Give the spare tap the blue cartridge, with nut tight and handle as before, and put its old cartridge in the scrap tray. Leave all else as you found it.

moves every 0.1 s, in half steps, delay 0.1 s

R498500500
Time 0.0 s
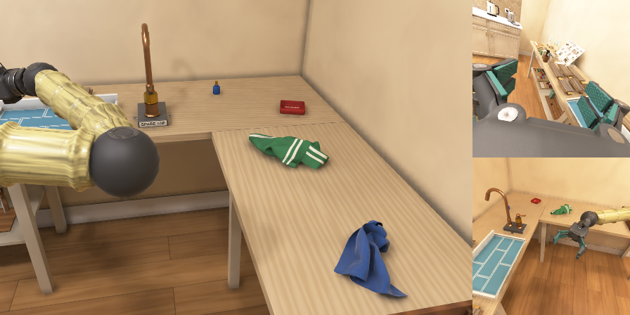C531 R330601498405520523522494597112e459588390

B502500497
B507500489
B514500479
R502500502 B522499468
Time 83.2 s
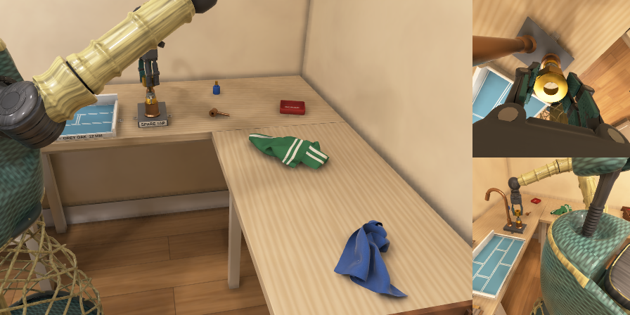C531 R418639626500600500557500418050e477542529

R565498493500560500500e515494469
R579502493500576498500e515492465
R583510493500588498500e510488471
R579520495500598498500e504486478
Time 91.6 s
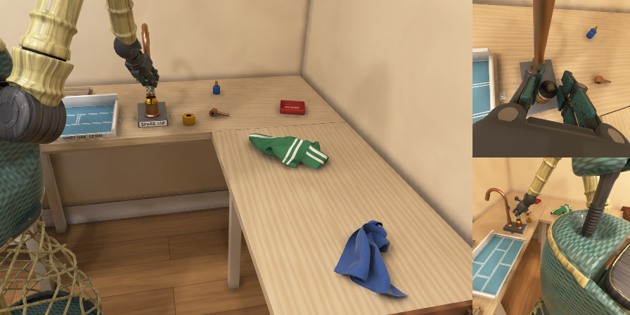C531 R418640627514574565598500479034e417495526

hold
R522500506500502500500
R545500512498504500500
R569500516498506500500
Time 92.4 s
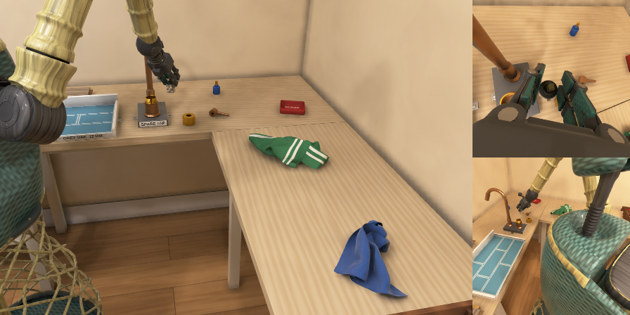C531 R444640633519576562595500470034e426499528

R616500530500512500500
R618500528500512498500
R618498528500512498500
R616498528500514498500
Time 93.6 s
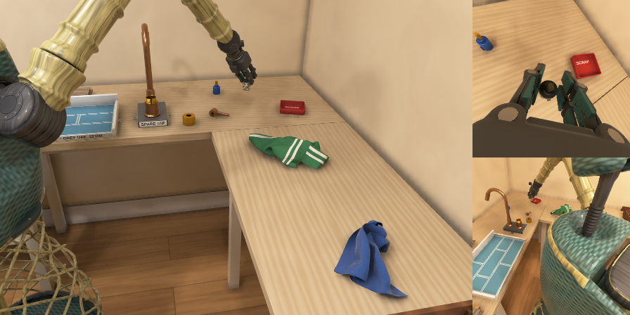C531 R521644653535577554584500446034e443525548

R614528528502512498500
R612530529502512496500
R610532529502512496500
R606536527502512496500
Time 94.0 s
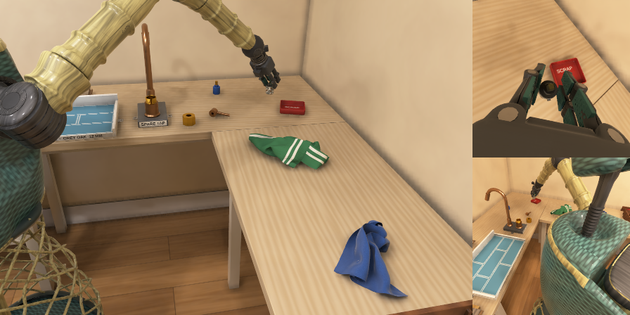C531 R543650658539576552580500439034e448538556

R602538527502512496500
R586534523502510498500
R571530518504508498500
R549520512504506496500
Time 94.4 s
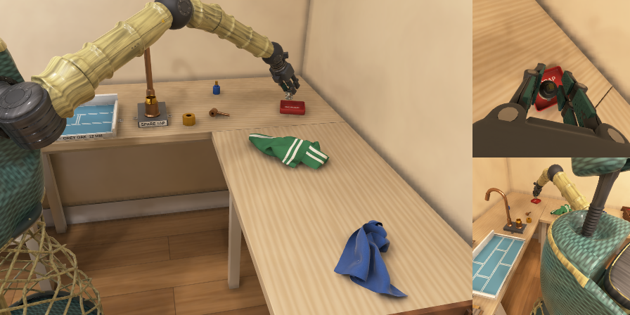C531 R566658664544575549574500433034e457566565

R529512508502504498500
R512504505
hold
hold
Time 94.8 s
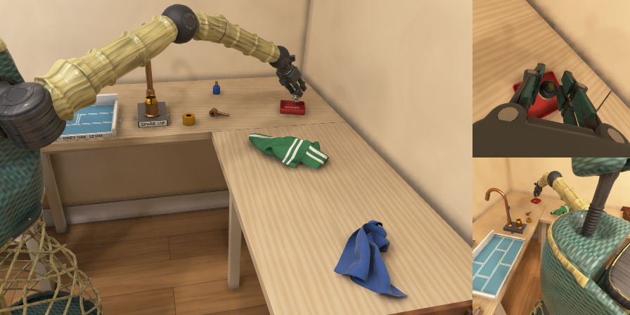C531 R570660665545575549573500432034e459572565

hold
hold
R500520500
R500538500
R500544500
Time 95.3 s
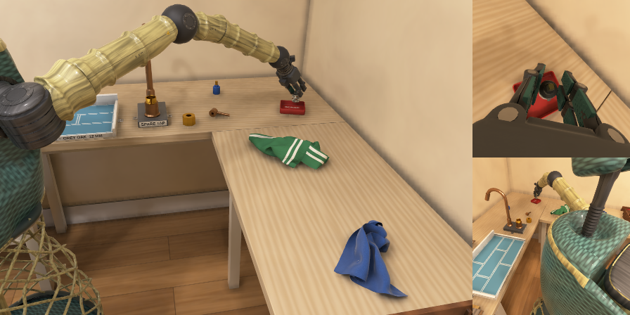C531 R570663665545575548573500432034e459575566

R500532500
R498522498
R496516500
R498508500
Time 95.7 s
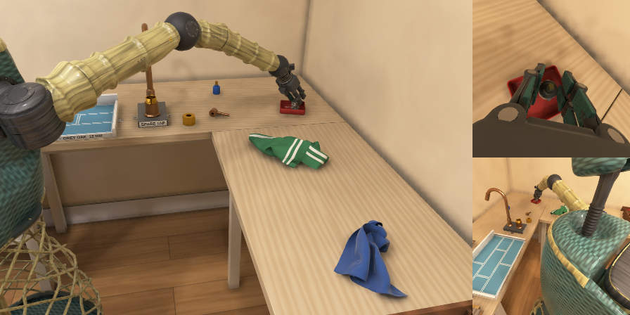C531 R570670665545575549573500432034e460578566

R498506500
hold
hold
R498506500500500500526
hold
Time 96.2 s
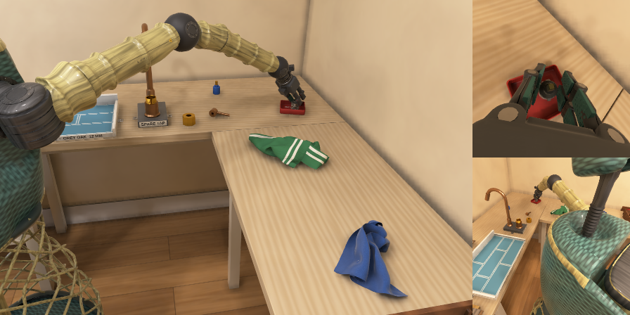C531 R570670665546574549573500432034e460579566

hold
hold
hold
hold
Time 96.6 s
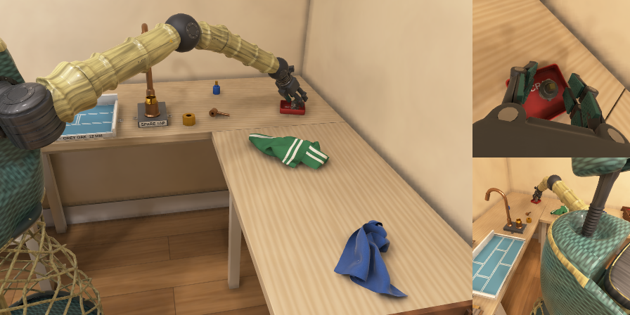C531 R570671665545575549573500432060e460579566

hold
hold
R493480493
R483460485
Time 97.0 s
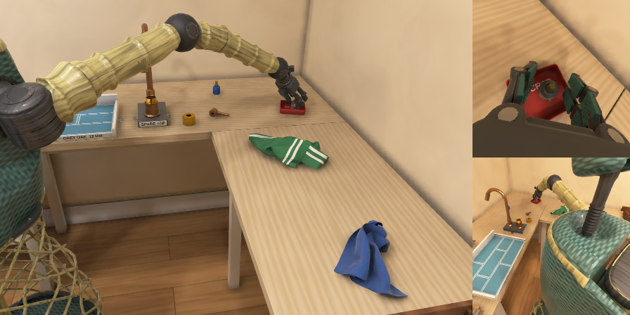C531 R570670665545575549573500432060e460577566

R473444482
R467446485500498500500
R458458499500496502500e485440489
R449472514500496504500e483454493
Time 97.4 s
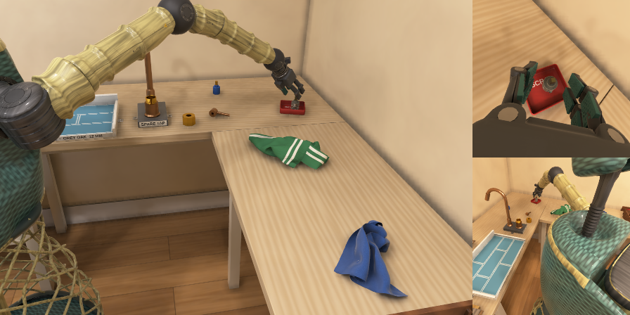C531 R563660662545574550574501433060e456562563

R433480531501492506500e478464500
R416486543501490508500e476470504
R402488550501488506500e471470506
R393490553503486506500e467470507
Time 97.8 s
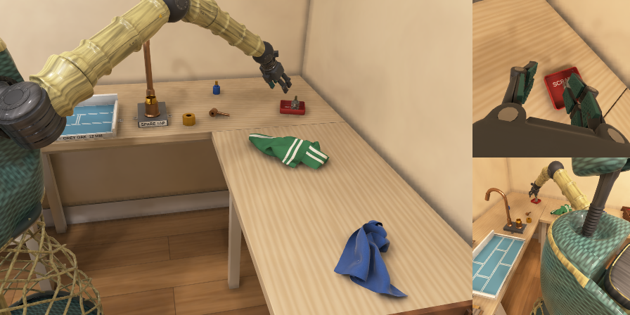C531 R548657669539575553578504437060e453556563

R393490553503484506500e467472507
R391492551502484504500e467476509
R390494549500484500500e465478509
R387496551500484500500
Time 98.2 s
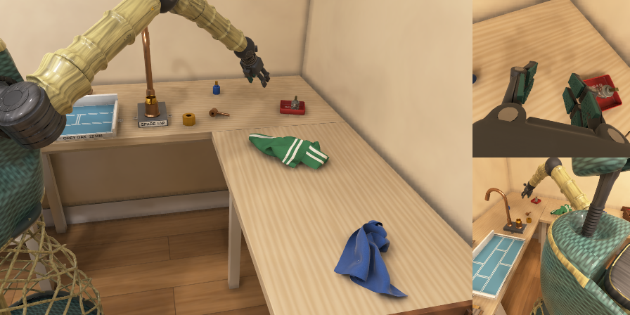C531 R525655680530575558584508447060e445550565

R388500549500482498500
R390500547500482496500
R392502543498482496500
R394504541498484496500
